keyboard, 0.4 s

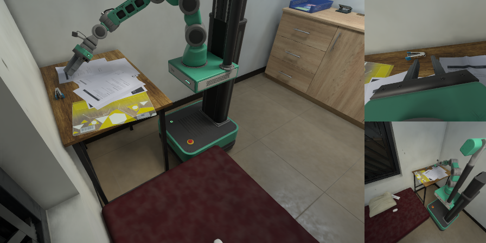R -590 525 956, -61 57 -55, -67 0 74, 38. Camera 1354, 0 68 74, 100 0 0

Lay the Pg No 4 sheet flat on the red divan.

> d70 f10 s68 q9
